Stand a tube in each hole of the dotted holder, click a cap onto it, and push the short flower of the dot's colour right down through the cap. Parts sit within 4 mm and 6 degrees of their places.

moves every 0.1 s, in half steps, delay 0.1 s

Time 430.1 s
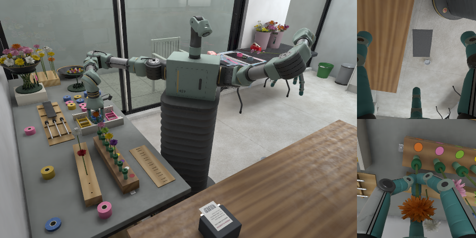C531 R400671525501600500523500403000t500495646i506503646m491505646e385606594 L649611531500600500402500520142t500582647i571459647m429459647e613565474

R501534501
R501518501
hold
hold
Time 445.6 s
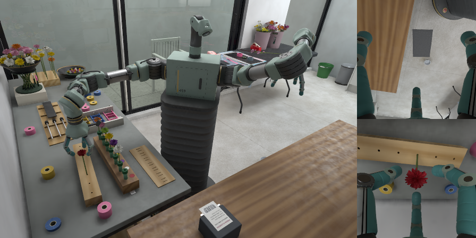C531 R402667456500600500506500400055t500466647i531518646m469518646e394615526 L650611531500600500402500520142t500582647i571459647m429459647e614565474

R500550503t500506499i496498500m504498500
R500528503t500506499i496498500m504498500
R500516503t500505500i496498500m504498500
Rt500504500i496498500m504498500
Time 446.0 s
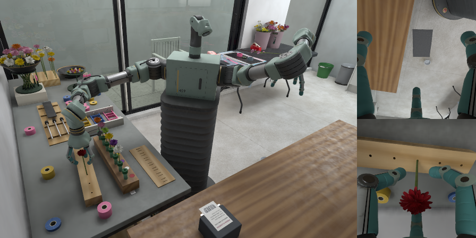C531 R402679456500600500506500400044t500473646i527516646m473516646e394621527 L649611531500600500402500520142t500582647i571459647m429459647e614565474

Rt500504500i496498500m504497500
Rt500505500i496498500m504497500
Ri496498500m504497500
Rt500504500i496497500m504498500
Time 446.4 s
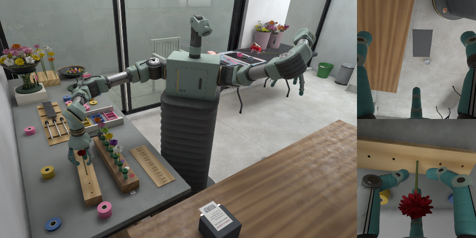C531 R402680456500600500506500400033t500478646i522513646m478513646e394621527 L649611531500600500402500520142t500582647i571459647m429459647e614565474

Rt500504500i496497500m504498500
Rt500504500i496497500m504498500
Rt500504500i496498500m504498500
Rt500504500i496498500m504498500
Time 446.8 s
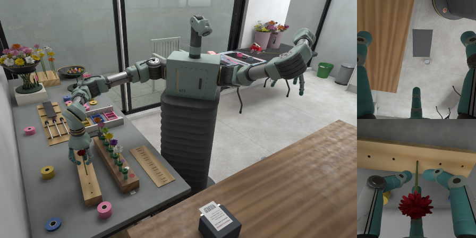C531 R402680456500600500506500400023t500483646i518510646m482510646e394621527 L649611531500600500402500520142t500582647i571459647m429459647e614565474

Rt500504500i496498500m504498500
Rt500504500i496498500m504497500
Rt500504500i496498500m504497500
Rt500504500i496497500m504497500
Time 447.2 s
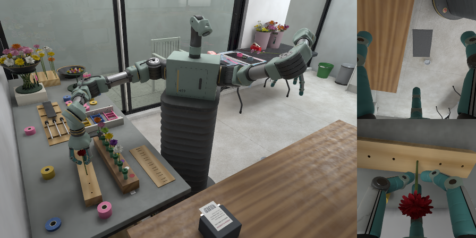C531 R402679456500600500506500400013t500488646i513508647m487508647e394621527 L649611531500600500402500520142t500582647i571459647m429459647e614565474

Rt500504500i496497500m504498500
Rt500504500i496497500m505498500
Rt500504500i495498500m505498500
Rt500500499i499499499m501499499
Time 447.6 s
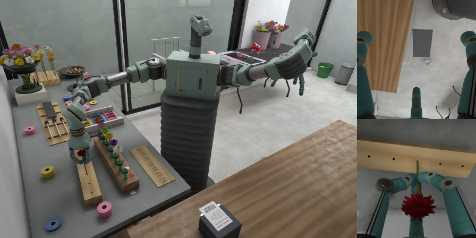C531 R402679456500600500506500400003t500493647i509505647m491505647e394621527 L649611531500600500402500520142t500582647i571459647m429459647e614565474

Rt500503497i494497496m505497496
R501496501t500506496i491495494m509495494
R501476501t500509496i489494493m511494493
R503452503
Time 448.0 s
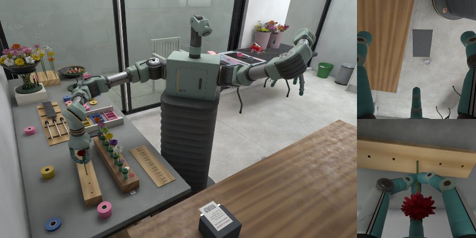C531 R402679456500600500506500400000t500494645i508504646m492504646e394621527 L649611531500600500402500520142t500582647i571459647m429459647e614565474

R516426501500502500500t500506497
R535414500500506500500
R573418494500516500500
R611430491500524500500
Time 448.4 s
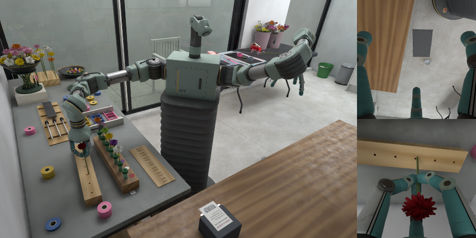C531 R406668456500600500504500400000t500495646i508504646m492504646e394616526 L649611531500600500402500520142t500582647i571459647m429459647e614565474

R638440488500530500500
R650440488501530499500e545458436 Le494504497
R648440486501530499500
R641444488501530499500
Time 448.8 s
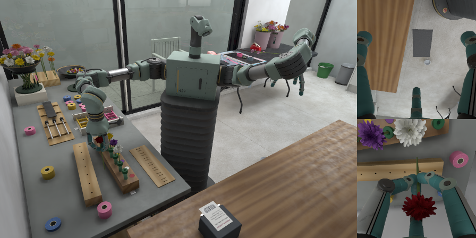C531 R429657453500600500487500401000t500495646i508504646m492504646e398608518 L650611531500600500402500520142t500582647i571459647m429459647e614565474

R617454490500526500500
R586466495500520500500
R548480498
R520490502
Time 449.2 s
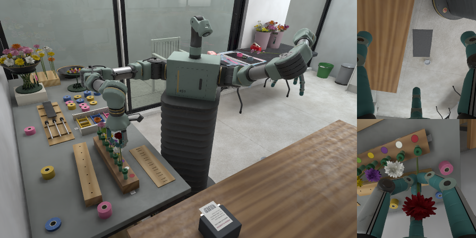C531 R448650450499600500473500404000t500495646i508504646m492504646e407599508 L650611531500600500402500520142t500582647i571459647m429459647e614565474

hold
Ri489496494m511496494
R497496503499500499500
hold
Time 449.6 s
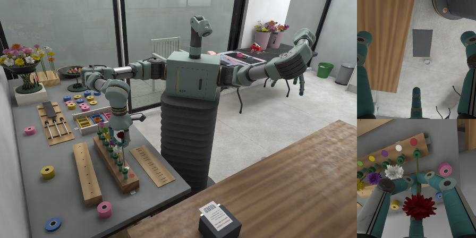C531 R449649450500600500472500404000t500495645i508504646m492504646e408598507 L650611531500600500402500520142t500582647i571459647m429459647e614565474

R499498501
R499514501
R497530500503500500500
R496542502
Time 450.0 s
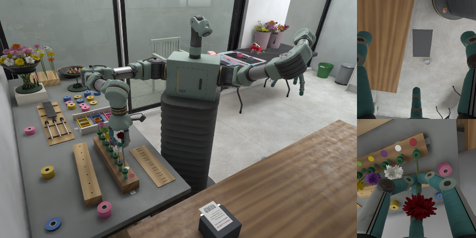C531 R449650450500600500472500404000t500495645i508504646m492504646e408599507 L650611531500600500402500520142t500582647i571459647m429459647e614565474

R497542503
R499548501
R500558503
R500572503497500500500e500560500
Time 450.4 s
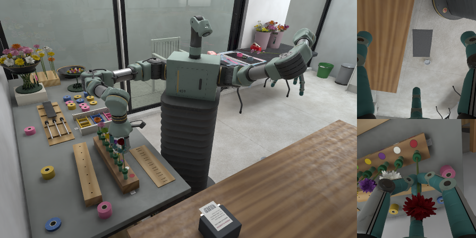C531 R449659450500600501472501404000t500495645i508504646m492504646e408603506 L650611531500600500402500520142t500582647i571459647m429459647e614565474

R499578504
R499576504
R499566501
R500552503499500499500
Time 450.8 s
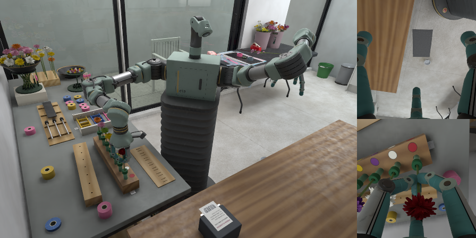C531 R449672450500600500472500404000t500495645i508504646m492504646e407613507 L650611531500600500402500520142t500582647i571459647m429459647e614565474

R501538501
R500520503
hold
hold
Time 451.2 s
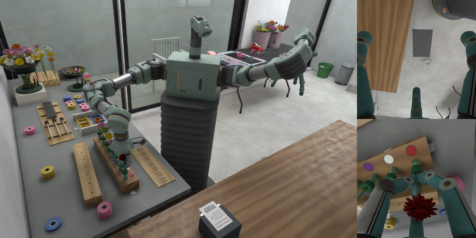C531 R449678450501600500472500404000t500495645i508504646m492504646e408618507 L650611531500600500402500520142t500582647i571459647m429459647e614565474

Rt500505498i491496496m509497496
Rt500502499i497499498m503499498
Rt500499500i501500500m499500500
Rt500498500i502501500m498501500
Rt500497500i503501500m497501500
Rt500496500i503502500m497502500
Rt500487500i510506500m490506500
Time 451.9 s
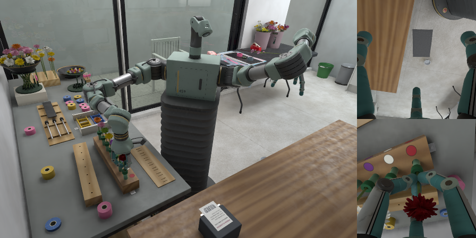C531 R449679450501600500472500404004t500493646i510505646m490505646e408618507 L650611531500600500402500520142t500582647i571459647m429459647e614565474

Rt500479501i516510501m484510501
Rt500473501i522513501m478513501
Rt500479500
Rt500488500
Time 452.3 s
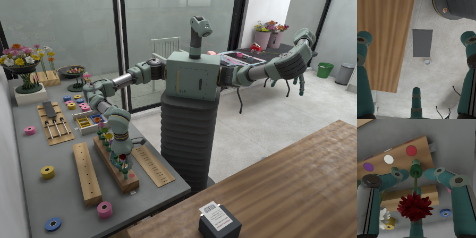C531 R449679450501600500472500404040t500473647i524514647m476514647e408618507 L650611531500600500402500520142t500582647i571459647m429459647e614565474

Rt500495500
hold
hold
R500494503
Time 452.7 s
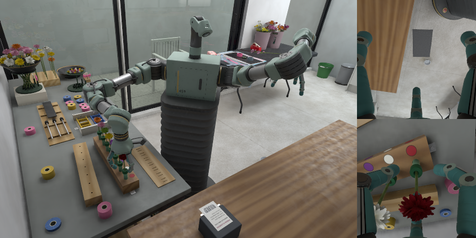C531 R449679450501600500472500404064t500460647i535520647m466520647e408618507 L650611531500600500402500520142t500582647i571459647m429459647e614565474

R500472503
R500444503
R499422501
R500416503
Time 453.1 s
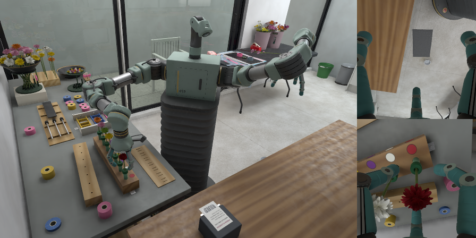C531 R449673450501600500472500404064t500460647i535520647m466520647e407616507 L650611531500600500402500520142t500582647i571459647m429459647e614565474

R503412506500504500500
R509408511500512500500
R540418531500526500500e507442495
R575436555500540500500
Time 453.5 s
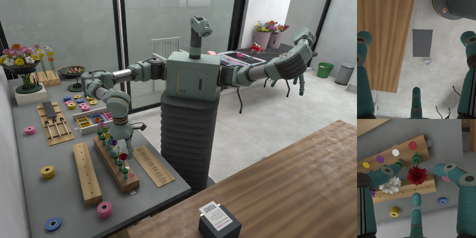C531 R450658451501600500468500405064t500460647i535520647m466520647e407606507 L650611531500600500402500520142t500582647i571459647m429459647e614565474

R608458577500550500500
R619470587500552500500
R605480577500544500500
R579486559501534499500
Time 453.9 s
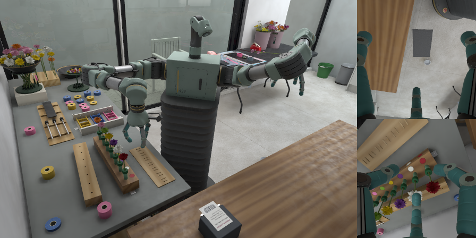C531 R468651463500600499443499418064t500460647i535520647m466520647e410595505 L650611531500600500402500520142t500582647i571459647m429459647e614565474

R543492533501520499500
hold
hold
R497498503
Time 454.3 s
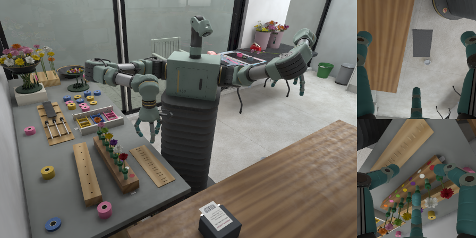C531 R476650468500600500434500425064t500460647i535520647m466520647e415589502 L650611531500600500402500520142t500582647i571459647m429459647e614565474

hold
R500496503
hold
hold
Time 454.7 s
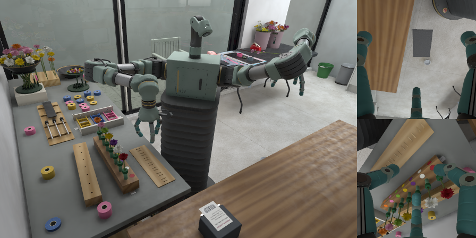C531 R476650468500600500434500425064t500460647i535520647m466520647e414589502 L650611531500600500402500520142t500582647i571459647m429459647e614565474

hold
hold
hold
hold
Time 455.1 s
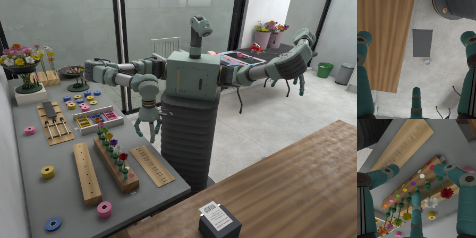C531 R476650468500600500434500425064t500460647i535520647m466520647e415589502 L650611531500600500402500520142t500582647i571459647m429459647e614565474

hold
hold
hold
hold
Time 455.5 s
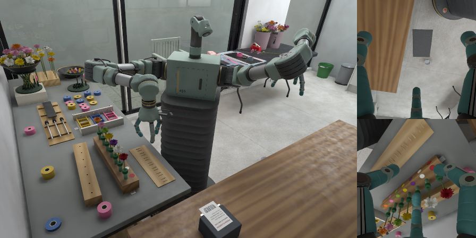C531 R476650468500600500434500425064t500460647i535520647m466520647e415589502 L650611531500600500402500520142t500582647i571459647m429459647e614565474

done
